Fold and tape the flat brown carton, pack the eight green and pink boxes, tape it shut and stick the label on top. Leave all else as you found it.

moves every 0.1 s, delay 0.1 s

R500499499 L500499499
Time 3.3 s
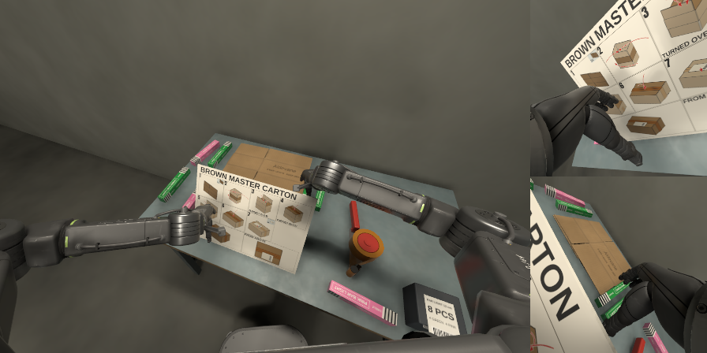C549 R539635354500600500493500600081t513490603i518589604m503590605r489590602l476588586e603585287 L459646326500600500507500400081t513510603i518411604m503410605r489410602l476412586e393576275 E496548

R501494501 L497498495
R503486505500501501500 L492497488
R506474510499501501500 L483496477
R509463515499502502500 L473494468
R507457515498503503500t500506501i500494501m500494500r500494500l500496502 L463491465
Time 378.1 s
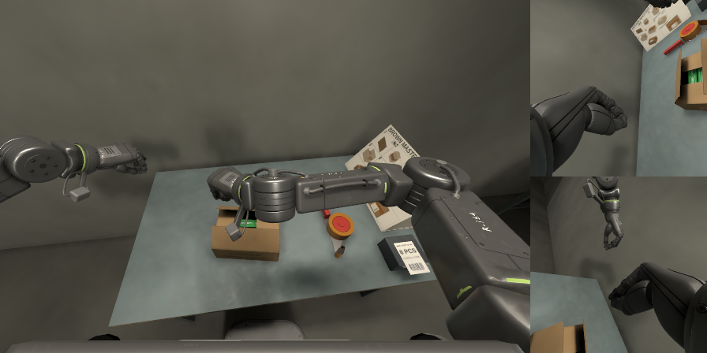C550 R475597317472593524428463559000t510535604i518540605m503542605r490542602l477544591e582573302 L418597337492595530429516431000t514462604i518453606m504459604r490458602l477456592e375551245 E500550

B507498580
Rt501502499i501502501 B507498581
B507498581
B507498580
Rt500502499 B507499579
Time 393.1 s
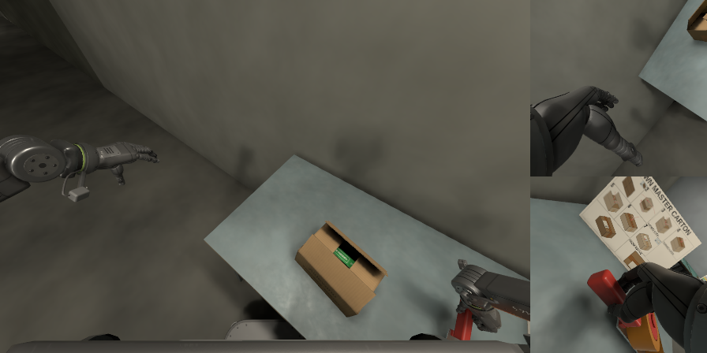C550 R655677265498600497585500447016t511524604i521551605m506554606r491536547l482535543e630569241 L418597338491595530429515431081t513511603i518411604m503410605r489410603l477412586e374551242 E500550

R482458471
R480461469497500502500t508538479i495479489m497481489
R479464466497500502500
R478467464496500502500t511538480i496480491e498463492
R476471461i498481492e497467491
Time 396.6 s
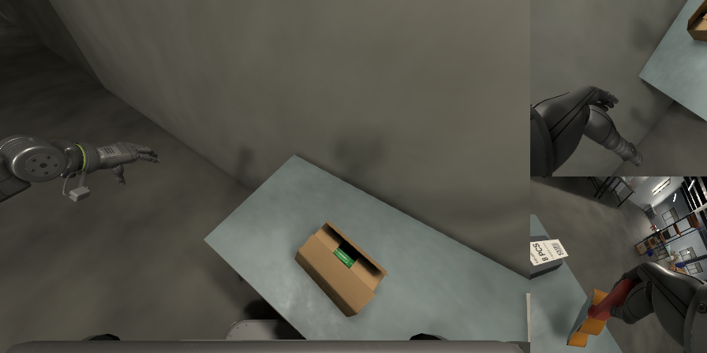C550 R631628217482598510455500411015t506523604i519549604m504553605r491537547l482535543e623516223 L418597338491595530429515431081t513511603i518411604m503410605r489410603l477412586e374551243 E500550

Rt507539480m499482492
hold
Rt509539480i497485493m496485493
hold
B500500499
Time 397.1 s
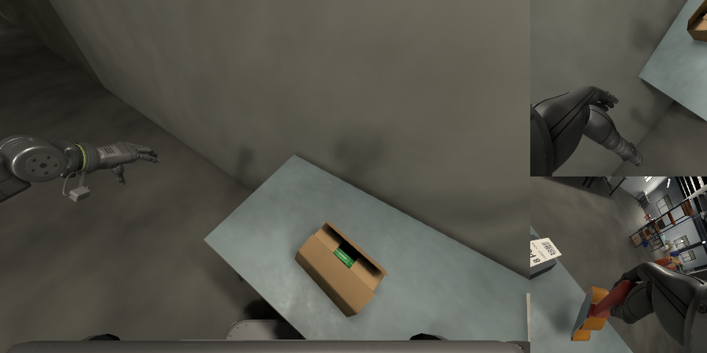C550 R631628216482598511447500415015t506523604i519548604m509553604r491537547l482535543e624517222 L418597338491595530429515431081t513511603i518411604m503410605r489410603l477412586e374551243 E500550

R499499499500500501500t510539480m498482491 B497500492
B493501479
B488502463
Rt509539479m495484492 B484503450
B481503440
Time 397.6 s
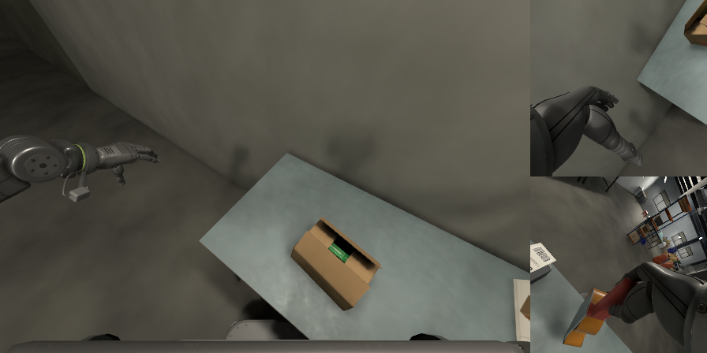C550 R631628215482598511447499415016t509523604i518550605m509552604r491537547l482535543e624517220 L418598337492595530429515431081t513511603i518411604m503410605r489410603l477412586e374551241 E500550

Rm497482491 B479503433
Rt507538480i500480491m501481490 B478504430
B478504431
Rt502536481m504481490 B479504435
B482503442
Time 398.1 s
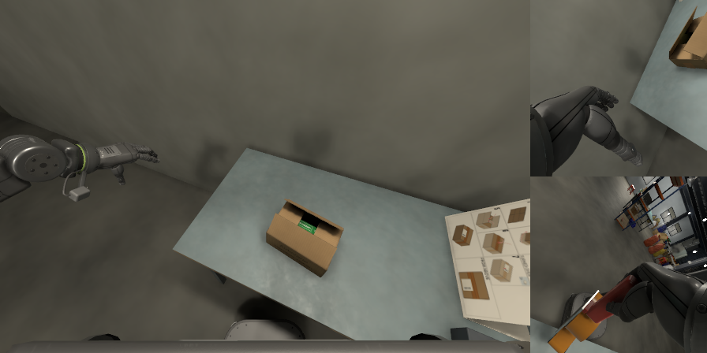C550 R630629216482598511447500415015t515525604i516554605m501551605r491536547l482535543e623517222 L418597338491595530429515431081t513511603i518411604m503410605r489410603l477412586e373551243 E500550

B486502453
Rt500536481 B490501467
B494501483
hold
Rt499536481i500478490
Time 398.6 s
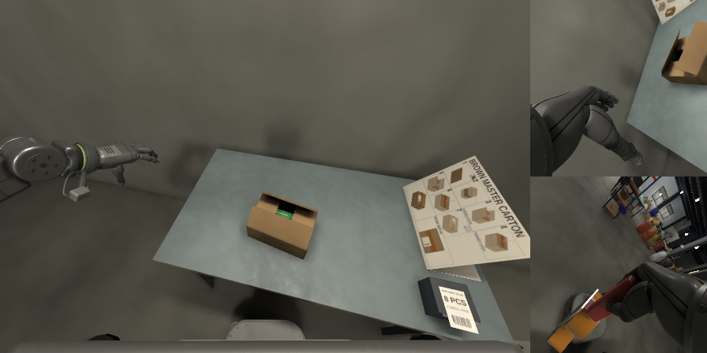C550 R630629216482598511447500415015t515525604i516554605m503552605r491536547l482535543e623517223 L418597338491595530429515431081t513511603i518411604m503410605r489410603l477412586e374551244 E500550

hold
hold
Rt502538480i492483492
hold
Rt506539479
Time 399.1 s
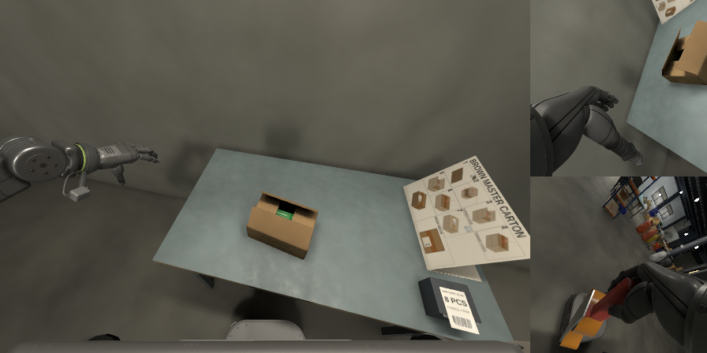C550 R630628216482598511447499415015t509523604i522549604m504552605r491536547l482535543e624517222 L418597338491595530429515431081t513511603i518411604m503410605r489410603l477412586e374551243 E500550

hold
hold
R499499502
R497503511500504502500t504538480i504480492
R493508528501509504500e507516497
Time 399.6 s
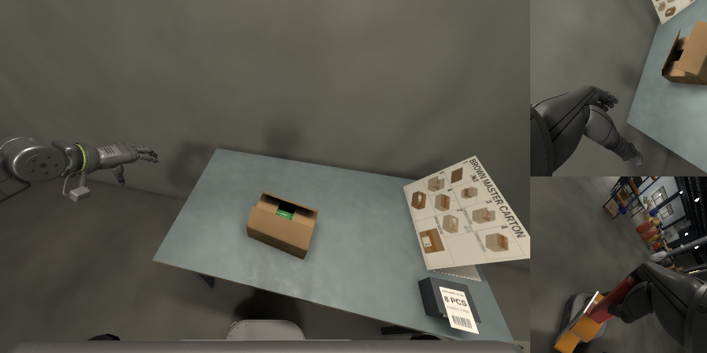C550 R631628216482598511447499415016t511524604i513552604m502552605r491536547l482535543e624517222 L418597338491595530429515431081t513511603i518411604m503410605r489410603l477412586e374551243 E500550

R489513550501515506500e511528495
R484513572502520508500e513537495
R479508591503525509500e513543498
R474498605504528510500e512545501
R470483614505529511500t507539480e510542505
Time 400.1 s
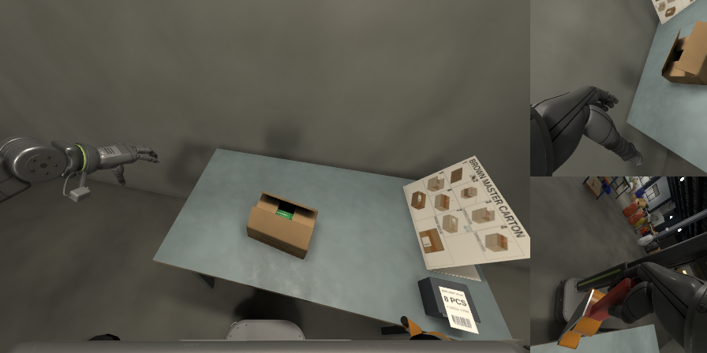C550 R625634240477596516429495430015t509522604i525548604m504552605r491536547l482535543e628529221 L418597338491595530429515431081t513511603i518411604m503410605r489410603l477412586e374551243 E500550

R466465616507527512500e508538508
R464448611508525512500e505529508
R464434599509521511500t507540479i491483491e504524509
R467428583509517510500e503518510
R471429564508513509500e502512509
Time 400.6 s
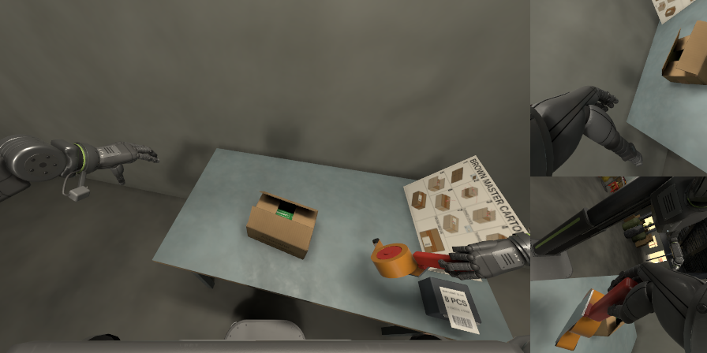C550 R611619289473590533409486461015t510522604i524549604m504552605r491536547l482535543e631544224 L418597338491595530429515431081t513511603i518411604m503410605r489410603l477412586e374551242 E500550

R476439545507509507500e502510510
R483454528505505505500t507540479
R491472514504503503500
R496487505
hold
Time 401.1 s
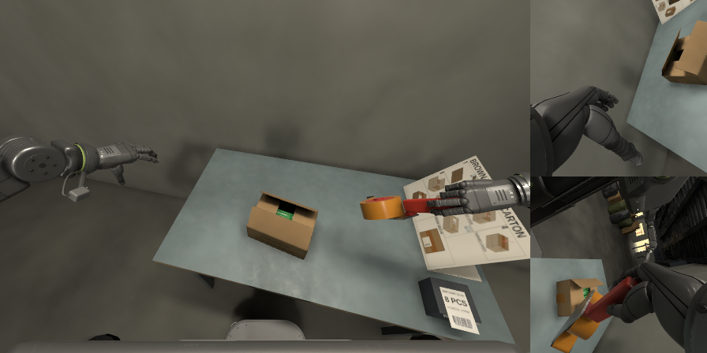C550 R602595309470585543406481472016t512523604i522550605m503552605r491536547l482535543e632548227 L418597337491595530429515431081t513511603i518411604m503410605r489410603l477412586e374551242 E500550

R499498499
hold
Rt506540479i494479490
hold
hold
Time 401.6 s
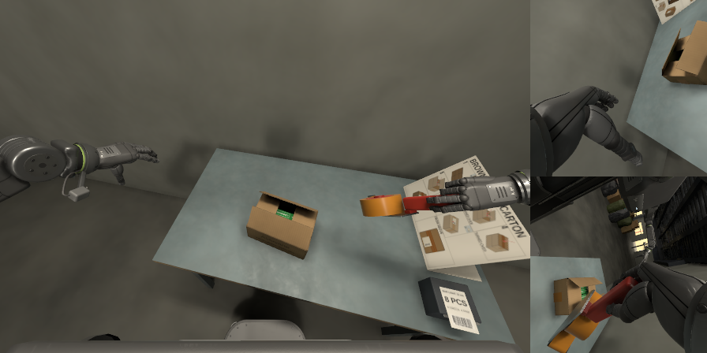C550 R602595310470585544406481473016t513523604i522551605m503551605r491536547l482535543e632548227 L418597338491595530429515431081t513511603i518411604m503410605r489410603l477412586e374551242 E500550

hold
R499498497
hold
hold
hold
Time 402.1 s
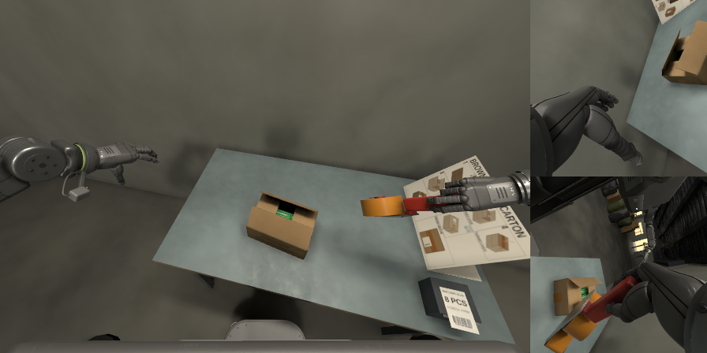C550 R601595310470585544406481473016t514523604i521551605m503551605r491536547l482535543e632548227 L418597338491595530429515431081t513511603i518411604m503410605r489410603l477412586e374551242 E500550

hold
R499498500
R497498505
R493497514499501501500
R486495525498503500500
R479492537497504500500
R470488549496506500500
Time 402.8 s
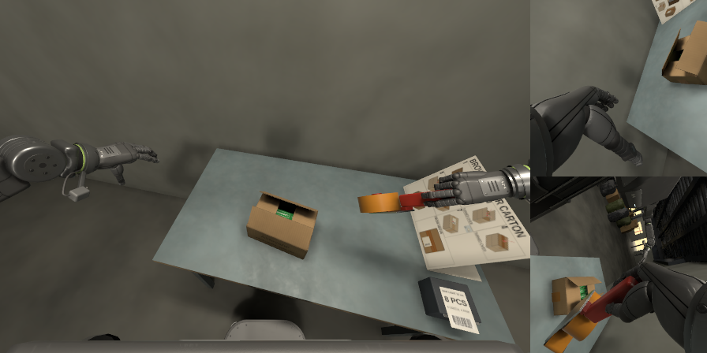C550 R599594314470585543405480474016t514523604i521551605m503551605r491536547l482535543e632549232 L418597338491595530429515431081t513511603i518411604m503410605r489410603l477412586e374551242 E500550

R460483557494507501500t503539479i495478489m501482489e494505558 Le500500501
R450476564493508501500e488500567
R440467567493508500500e481490574 Le500500501
R429459567492509500500i497478490e471481579
R418452565492510501500e462473577
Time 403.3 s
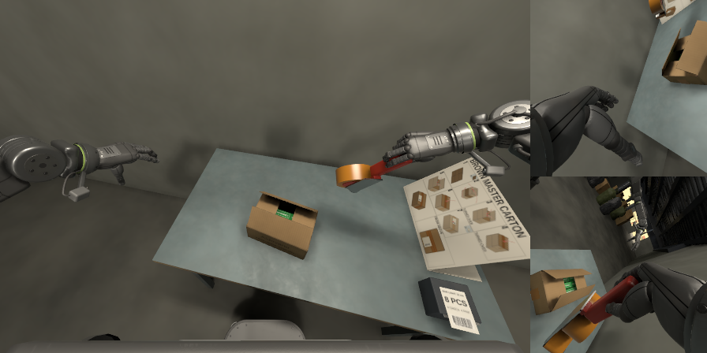C550 R582588339474590536403478486016t514523604i519552605m504551605r491536547l482535543e629550257 L418597337491595530429515431081t513511603i518411604m503410605r489410603l477412586e374551242 E500550

R408444559491511501500e451467576
R401439551491512502500e442460569
R395434541491513502500t501538480i499479491e433455561
R392433530492513503500e426452551
R391433518492513503500
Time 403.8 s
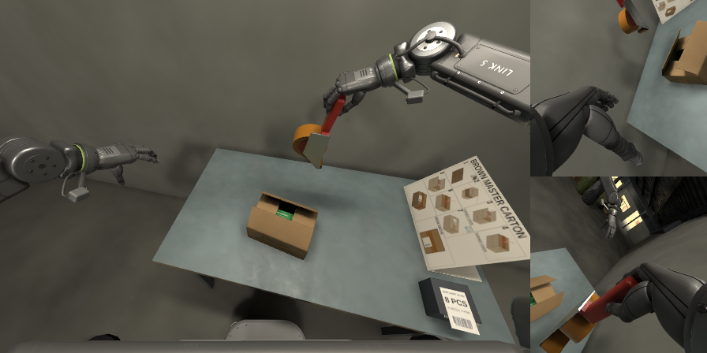C550 R543565365478595524403477505016t515524604i517552605m504551605r491536547l482535543e608535289 L418597337491595530429515431081t513511603i518411604m503410605r489410603l477412586e374551241 E500550

R393436507493513504500t500538480i502481492
R399442498493513504500
R407448491494512504500i500480491
R419456486495511504500i497478490
R431464484496509503500
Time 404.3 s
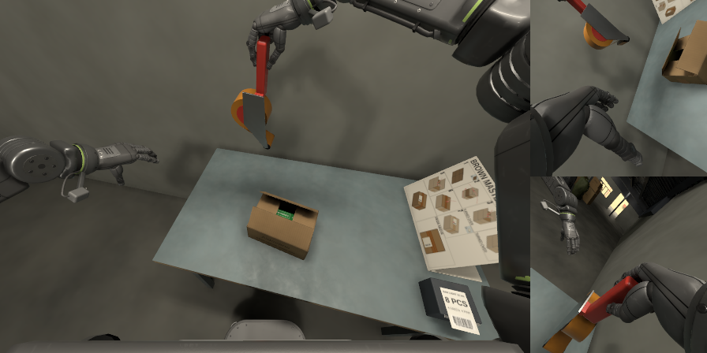C550 R498539369479597515407475526016t513524604i518552605m504552605r491536547l482535543e575517301 L418597337492595530429515431081t513511603i518411604m503410605r489410603l477412586e375551241 E500550

R445472484497507503500i502481492
R460479486498505503500
R475486489499504502500
hold
R497496496t501538480i503481492
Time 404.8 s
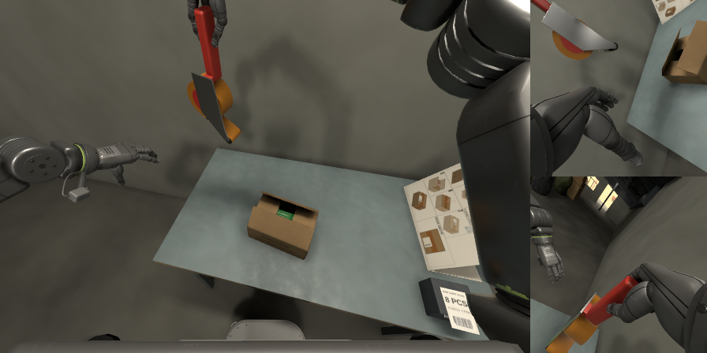C550 R474528363477597512411475537016t512524604i514552605m503552605r491536547l482535543e557509299 L419597337492595530429516431081t513511603i518411604m503410605r489410603l477412586e375551241 E500550

hold
hold
R502498498t501538480i500480491
hold
hold
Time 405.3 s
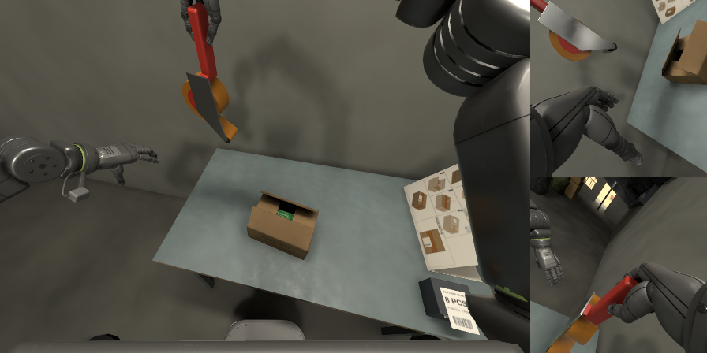C550 R472528363477597512411475538016t511524604i517552605m504552605r491536547l482535543e555509299 L418597337492595530429516431081t513511603i518411604m503410605r489410603l477412586e375551241 E500550

hold
R504498497
R505498497
hold
hold
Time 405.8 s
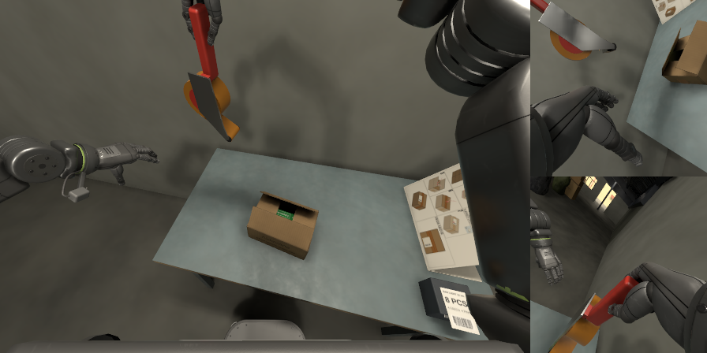C550 R473528363477597512411475538016t510524604i515552605m503552605r491536547l482535543e556509299 L418597337492595530429516431081t513511603i518411604m503410605r489410603l477412586e375551241 E500550

hold
hold
R501498500501500502500 L507492496
R502499502501500503500 L515485494501500499500
R502500504502500503500 L525475492501500498500
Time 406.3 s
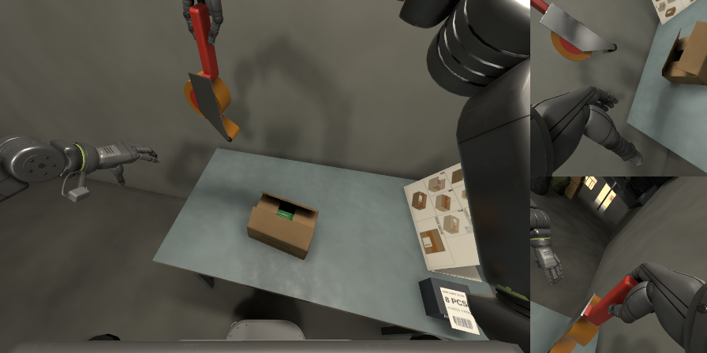C550 R473528363477596512411474538016t510524604i515552605m503552605r491536547l482535543e556509299 L419596337492595530429516431081t513511603i518411604m503410605r489410603l477412586e375551241 E500550

R503501505502500503500 L532468490502500497500
R501502505502500504500 L539460489502499496500
R500503507503500506500 L543455487502499495500
R498504508503500507500 L546452487501499495500
R498506509504500508500 L547452487501500495500
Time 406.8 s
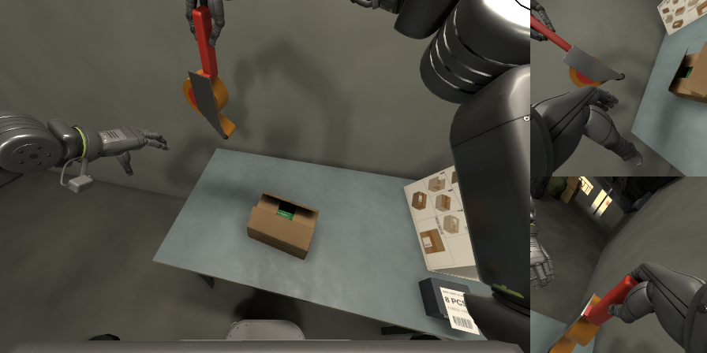C550 R472529367471595514413468537016t510524604i515552605m503552605r491536547l482535543e557511301 L434581333496595532431521431081t513511603i518411604m503410605r489410603l477412586e375549243 E500550

R497508508504500508500 L547452488500499496500
R495509506504500508500 L547452489500499496500e510478533
R492511502504500508500 L549452491498498496500
R489512497504500508500 L551455493496498497500
R487514495504499508500 L556466499492496498500
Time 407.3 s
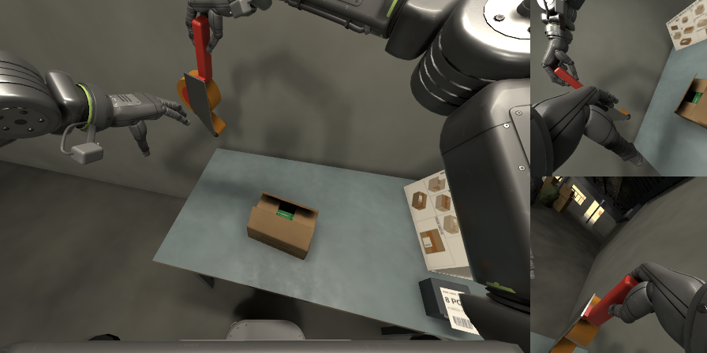C550 R469534370461590519417457535016t510524604i515552605m503552605r491536547l482535543e558517303 L455560329502595531434525429081t513511603i518411604m503410605r489410603l477412586e378542255 E500550

R487514493503499507500 L560480505489494500500
R491513490501500504500 L563498511488493501500
R497510486500500499500 L564513513488493501500e550477557
R501507483499500496500t502537481 L563522512490493500500
R503505481498500494500 L562525509492493500500
